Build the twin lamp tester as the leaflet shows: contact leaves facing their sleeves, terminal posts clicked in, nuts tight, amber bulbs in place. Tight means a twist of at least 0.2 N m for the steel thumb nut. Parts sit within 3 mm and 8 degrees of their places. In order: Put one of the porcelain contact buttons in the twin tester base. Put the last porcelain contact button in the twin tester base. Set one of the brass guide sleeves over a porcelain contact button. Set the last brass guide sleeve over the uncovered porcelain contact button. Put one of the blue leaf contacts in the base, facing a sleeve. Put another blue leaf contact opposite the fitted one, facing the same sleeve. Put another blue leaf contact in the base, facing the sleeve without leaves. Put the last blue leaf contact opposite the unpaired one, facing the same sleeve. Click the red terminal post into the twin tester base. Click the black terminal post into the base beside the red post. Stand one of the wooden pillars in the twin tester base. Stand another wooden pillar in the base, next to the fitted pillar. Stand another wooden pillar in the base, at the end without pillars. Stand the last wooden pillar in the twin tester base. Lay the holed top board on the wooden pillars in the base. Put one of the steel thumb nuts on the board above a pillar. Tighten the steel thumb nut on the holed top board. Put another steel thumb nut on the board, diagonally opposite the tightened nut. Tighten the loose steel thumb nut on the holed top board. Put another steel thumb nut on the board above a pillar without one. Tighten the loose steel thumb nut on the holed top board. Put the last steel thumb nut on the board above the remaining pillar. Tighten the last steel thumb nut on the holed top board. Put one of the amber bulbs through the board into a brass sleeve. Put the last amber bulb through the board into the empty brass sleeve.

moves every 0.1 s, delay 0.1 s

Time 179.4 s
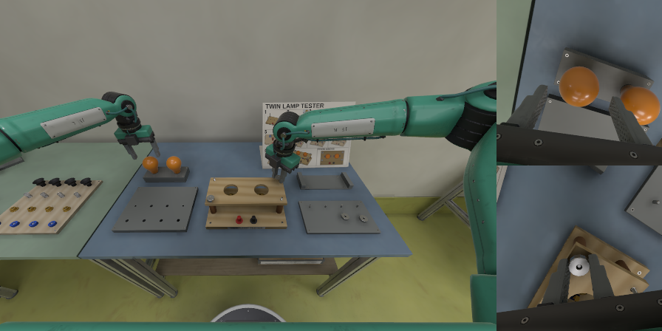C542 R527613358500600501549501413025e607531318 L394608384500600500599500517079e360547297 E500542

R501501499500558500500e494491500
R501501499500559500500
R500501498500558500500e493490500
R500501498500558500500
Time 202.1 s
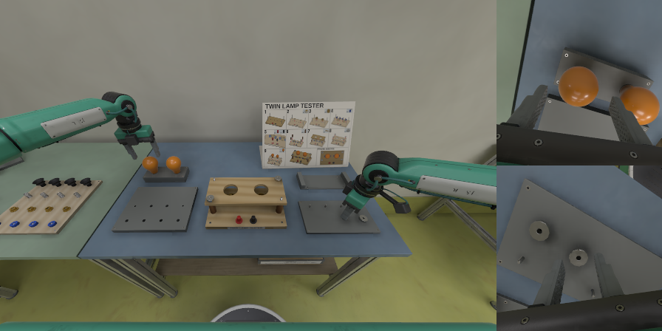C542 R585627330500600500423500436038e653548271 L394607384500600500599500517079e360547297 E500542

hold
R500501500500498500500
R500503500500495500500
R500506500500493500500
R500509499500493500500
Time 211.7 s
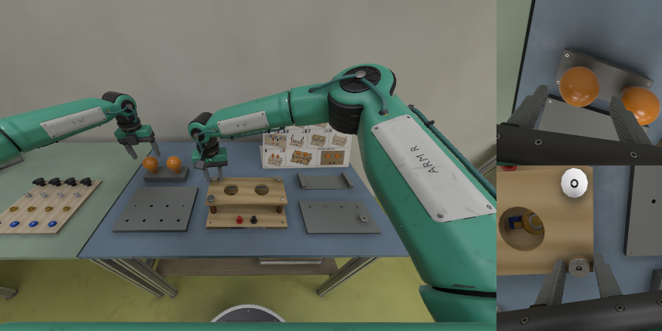C542 R467614358500600500403500476036e551530329 L394608384500600500599500517079e360547297 E500542

R501499499500443501500
R501499499500442501500e502512503
R501499499501442501500
R501499499501442501500
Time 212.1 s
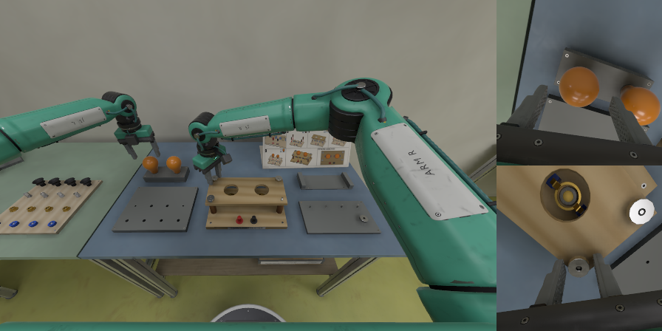C542 R468614358500600500461500408036e554536330 L394607383500600500599500517079e360547297 E500542

R501499499500442500500
R501499499500442500500
R500500499500442501500
R501499499500443501500
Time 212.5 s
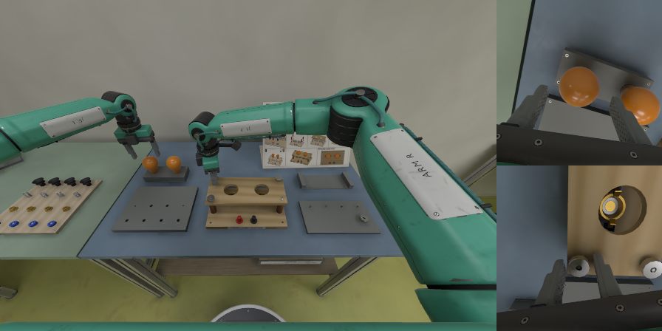C542 R467614358500600500533500406036e555539331 L394607384500600500599500517079e360546297 E500542

R501499499500442500500e500508501
R501499499501442500500
R501499499500442500500
R501499499500442500500
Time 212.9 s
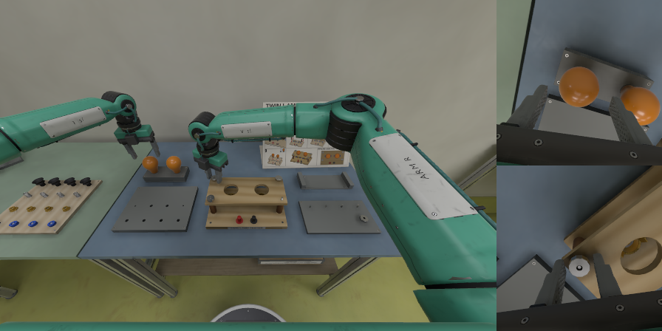C542 R467614358500600500596500471036e556544332 L394607384500600500599500517079e360546297 E500542

R501499500500443501500
R501499499500443501500
R501499499500442500500e498507501
R501499498500445500481
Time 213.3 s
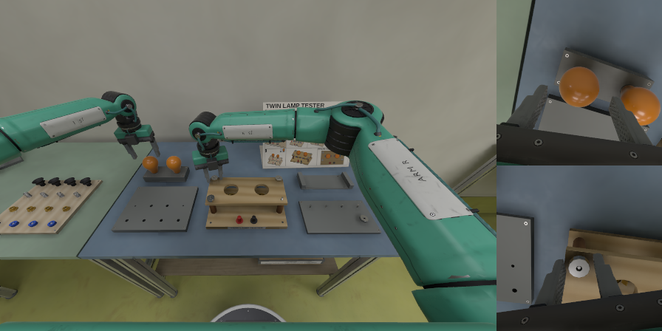C542 R467614358499600500586501551036e557547333 L394607384500600500599500517079e360546297 E500542

R501499499500463500500
R501500499500483500500
hold
hold
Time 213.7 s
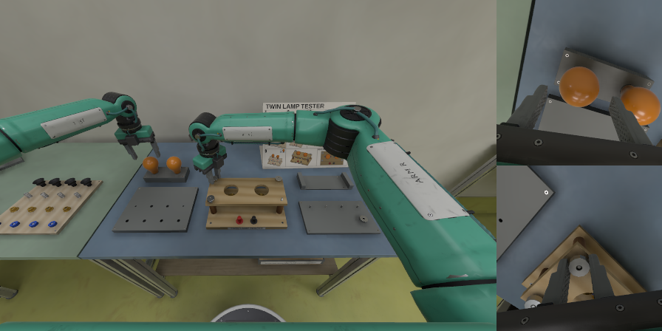C542 R468614358500600499556500583025e557548333 L394608384500600500599500517079e360547297 E500542

hold
hold
R501499499501523500500
R501499499501546500500
R501499499500557500500e497493499
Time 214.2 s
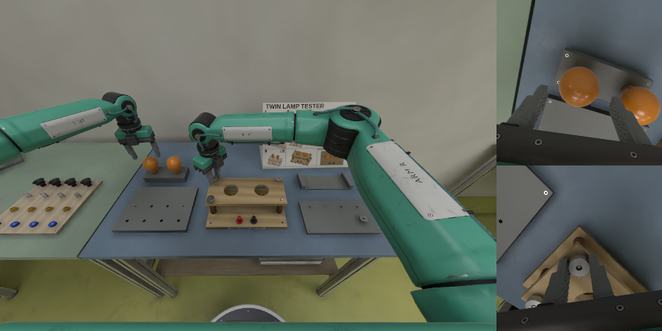C542 R467614358500600500572500569025e557548333 L394608384500600500599500517079e360547297 E500542

R501499499500557500500
R501499499500558500500
R501499499500558500500
R501499499500558499500
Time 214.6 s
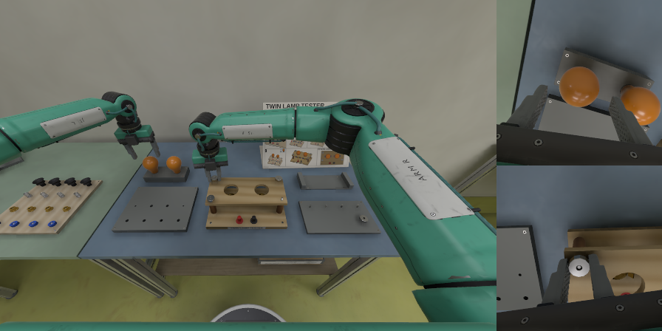C542 R467614358499600500600501494025e557544332 L394608384500600500599500517079e360547297 E500542

R501499499500558499500e496492498
R501499499500558500500
R501499499500558500500
R501499499500558500500
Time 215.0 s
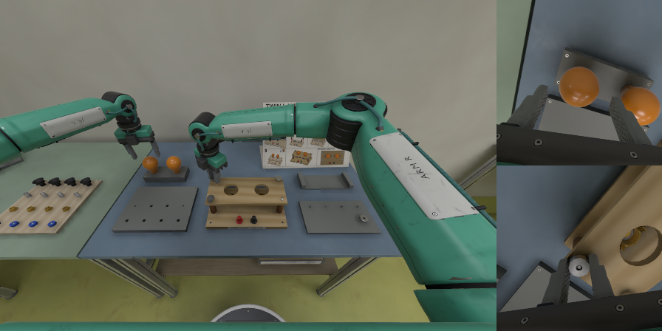C542 R467614358499600500563500422025e556541332 L394607384500600500599500517079e360547297 E500542

R501499499500558499500e494492498
R501499499499558499500
R501499498500558500500
R501499498500558500500e494489497
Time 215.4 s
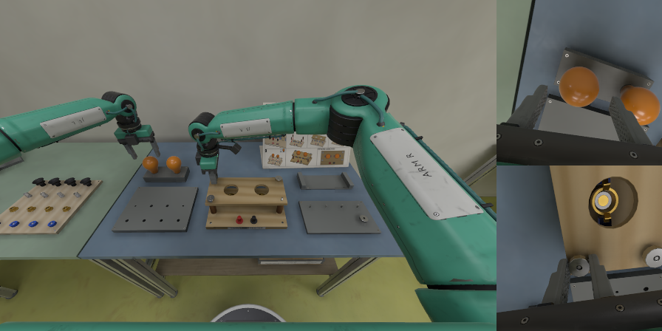C542 R467614358500600500495500400025e555538331 L394607384500600500599500517079e360547297 E500542

R501499498500558500500
R501499498500558499500
R501499498499558499500
R501499498499558499500
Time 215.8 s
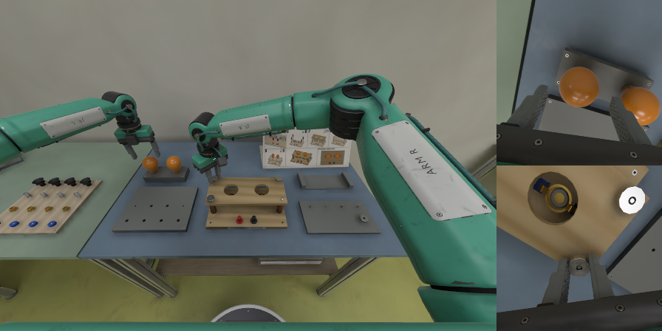C542 R467614358499600500422500437025e553533330 L394607383500600500599500517079e360547297 E500542

R501499498500558499500
R501499498500558499500e490487495
R501499498500558499500
R501499498500557499500
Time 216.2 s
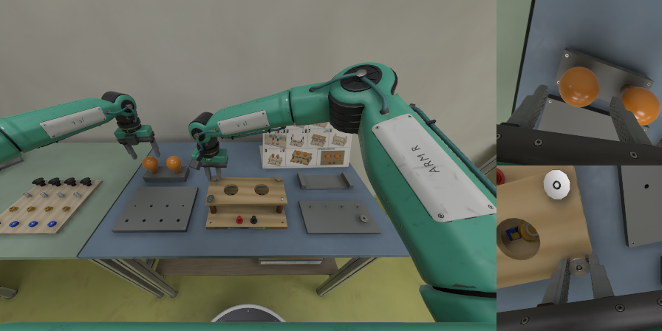C542 R467614358499600500401499515025e551528328 L394607383500600500599500517079e360547297 E500542

R501499498500558499500
R501499498500558499500
R501499498500554499511
R501499498499537500500
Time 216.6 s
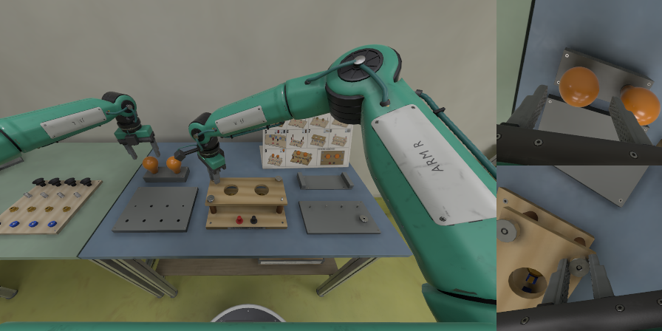C542 R467614358500600500453499588025e546520324 L394608383500600500599500517079e360547297 E500542

R501499498499514500500
R501499499500482500500
R501499499500456500500
R501499500500444500500
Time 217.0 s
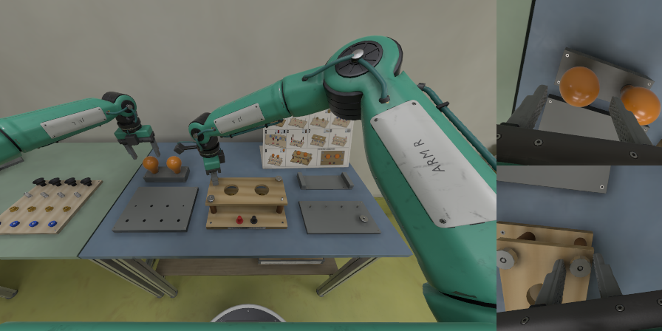C542 R467614358500600500456500590036e547522325 L394608384500600500599500517079e360547297 E500542

R501499500500442501500e507516507
R501499499501442501500
R501499499501442501500
R501499499500442501500
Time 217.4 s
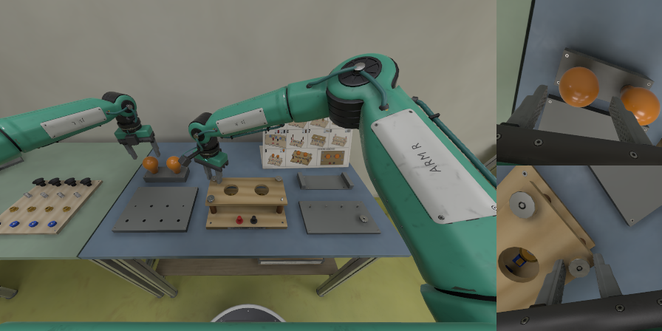C542 R467614358500600500407500538036e549526327 L394608384500600500599500517079e360547297 E500542

R501499499500442501500
R501499499500443501500
R501499499501442500500
R501499499501442500500
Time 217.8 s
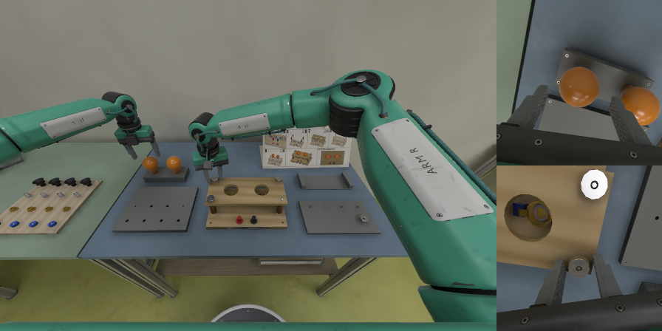C542 R467614358500600500415499448036e553533330 L394608384500600500599500517079e360547297 E500542

R501499499500442501500
R501499499500442501500e502512503
R501499499500442501500
R501499499500442500500
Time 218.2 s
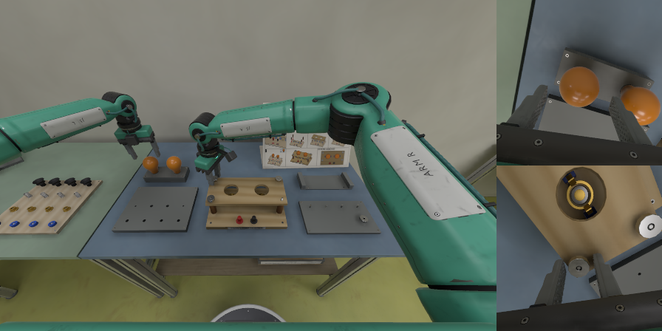C542 R467614358499600500482500402036e555538331 L394608383500600500599500517079e360547297 E500542

R501499499500443500500
R501499499500443501500
R501499499500442501500
R501500499500442500500e499508501
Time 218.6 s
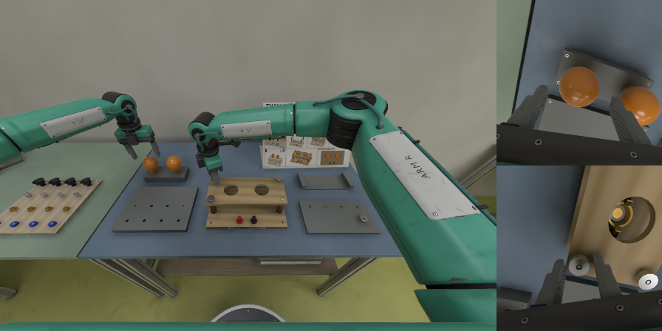C542 R468614358500600500552500414036e556541332 L394608384500600500599500517079e360547297 E500542

R501499499501442500500
R501499499500442501500
R501499499500442501500
R501499499500443500500
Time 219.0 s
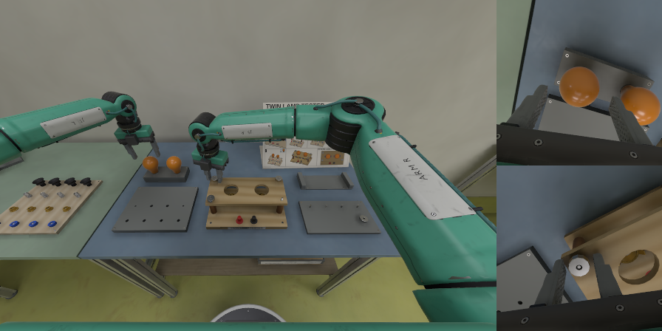C542 R468614358500600500598500481036e557544332 L394608384500600500599500517079e360547297 E500542

R501499499501442500500
R500499499500442500500
R501499499500446500480
R501499499500464500500
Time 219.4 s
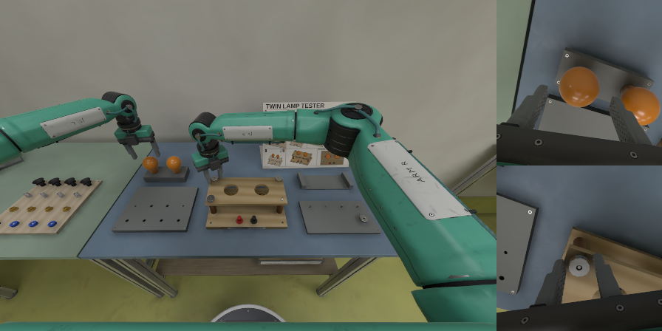C542 R467614358500600500574500567036e557548333 L394608384500600500599500517079e360547297 E500542

R501499499500483501500
hold
R501499499500499500500
hold
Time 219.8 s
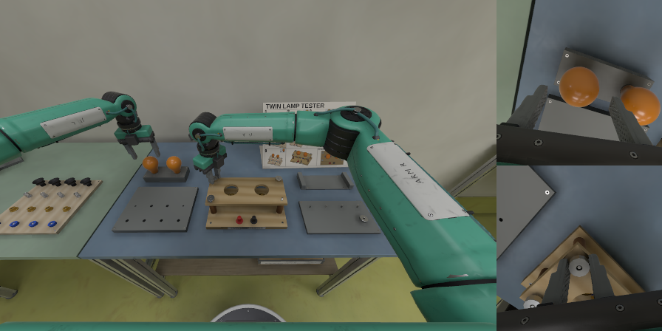C542 R467614358499600500556501583025e557549333 L394608384500600500599500517079e360547297 E500542

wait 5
R502499499
hold
hold
R502499499500523500500e499495499
R502499499500546500500
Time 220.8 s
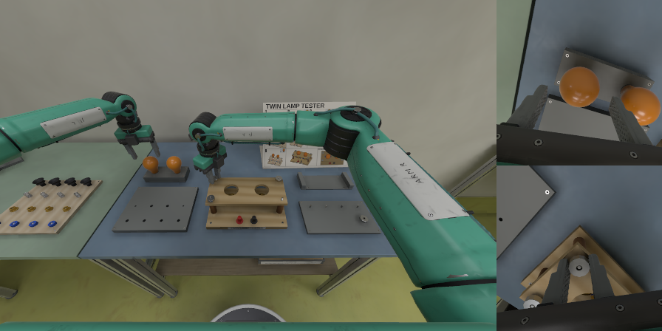C542 R468614358500600500564500577025e557548333 L394608384500600500599500517079e360547297 E500542

R502499499500557500500
R502499499500558499500
R502499499500559499500
R502499499500559499500
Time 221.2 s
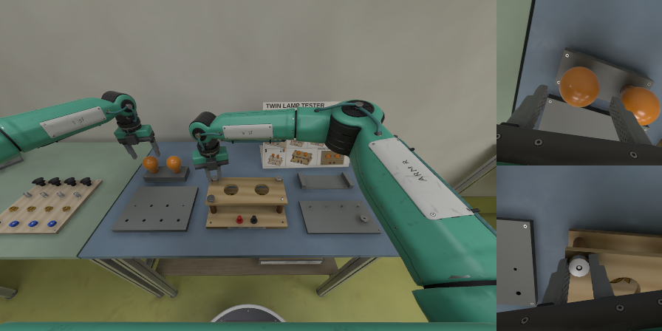C542 R468614358500600500599500516025e557546332 L394607384500600500599500517079e360546297 E500542

R502499499500559499500e495493499
R502499499500559499500
R502499499500558500500
R502499499500558500500
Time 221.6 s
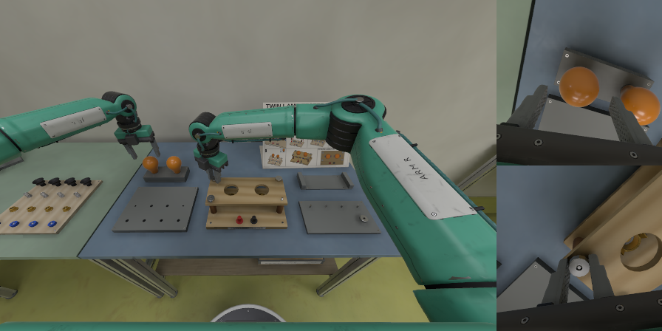C542 R468614358499600500571500429025e556542332 L394608384500600500599500517079e360547297 E500542

R502499499500559499500e495491498
R502499499500558499500
R502499498500558499500
R502499498500558499500
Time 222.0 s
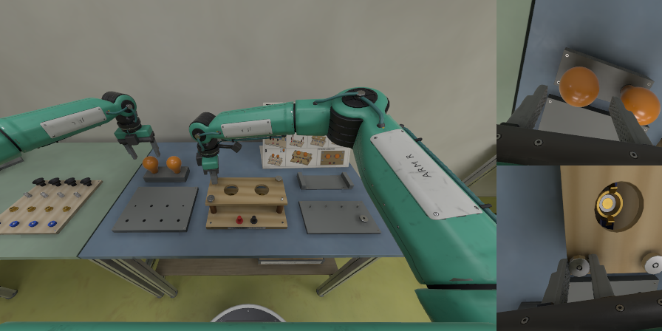C542 R468614358499600500505500400025e556539331 L394608384500600500599500517079e360547297 E500542

R502499498500558499500e494489497
R502499498500558499500
R502499498500558499500
R502499498500558499500
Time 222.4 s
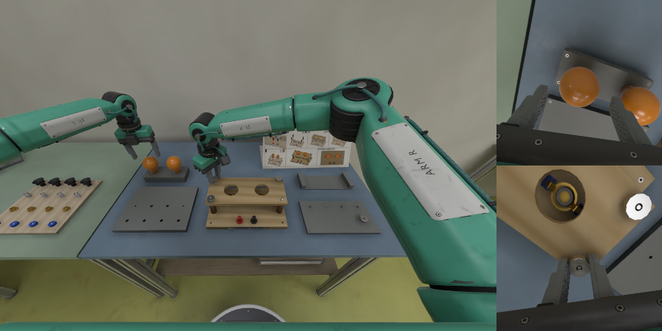C542 R468614358499600500429500429025e554535330 L394608384500600500599500517079e360547297 E500542

R502499498500558499500
R502499498500558499500e491487495
R502499498500558499500
R502499498499557499500
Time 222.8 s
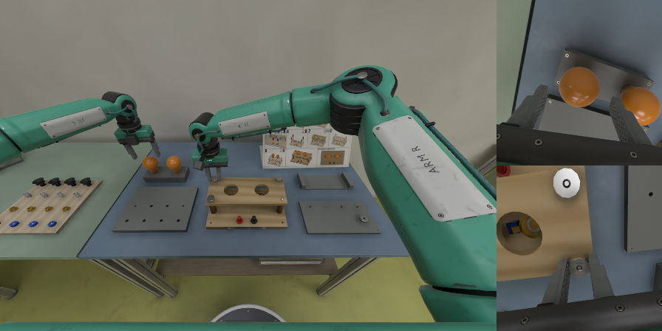C542 R468614358499600500400499505025e552530329 L394608383500600500599500517079e360547297 E500542

R502499498499558499500
R502499498499558499500
R502499498500558499500
R502499498500554499511e486486492
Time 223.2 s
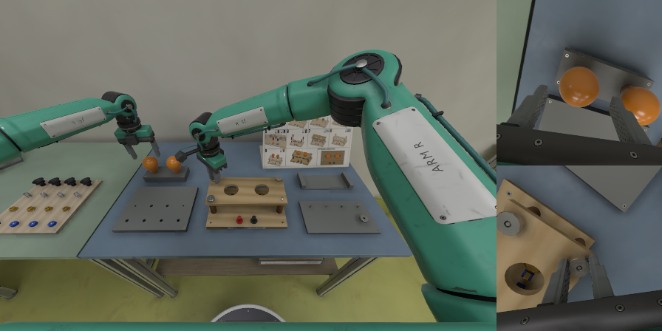C542 R468614358499600500445499583025e548522326 L394607384500600500599500517079e360547297 E500542

R502499498499536499500
R501498499500513499500
R501499499500482500500
R501499499500457500500
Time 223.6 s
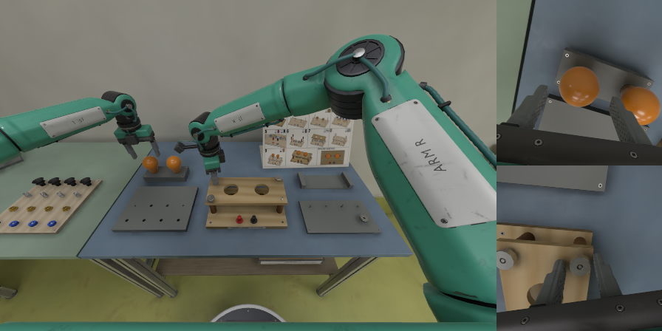C542 R468614358500600500471500596036e546519324 L394607384500600500599500517079e360546297 E500542

R502499499500444500500
R501499499500442501500
R500499499500442501500
R501499499501442501500
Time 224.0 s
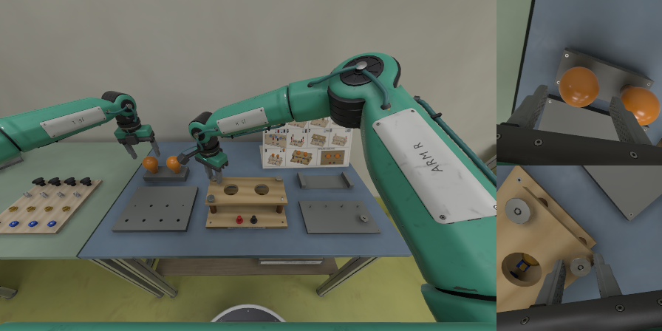C542 R468614358500600499412500547036e549525327 L394607384500600500599500517079e360546297 E500542

R501499499501443501500
R501499499500442501500
R501499499500442500500e502513504
R501499500501442500500
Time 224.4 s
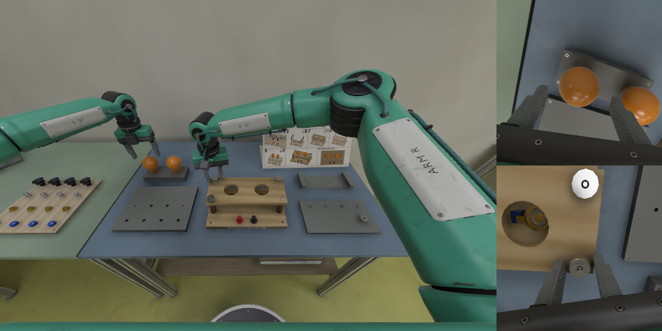C542 R468614358500600500410500457036e553532329 L394607384500600500599500517079e360546297 E500542

R501499499500442501500
R501499499500442501500
R501499499500442501500
R501499499500442500500
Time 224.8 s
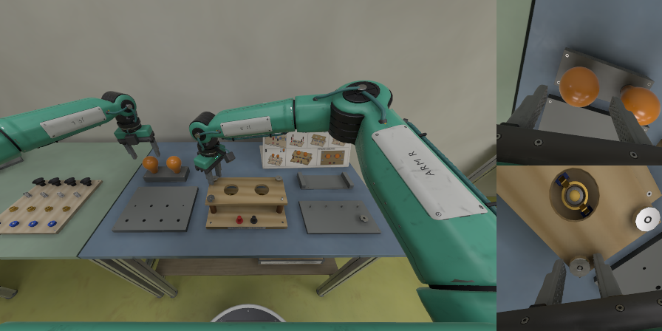C542 R468614358500600500471500404036e555537331 L394607384500600500599500517079e360547297 E500542

R501499499500442500500
R501499499500442501500e500509502
R501499499500442501500
R501499499501443501500
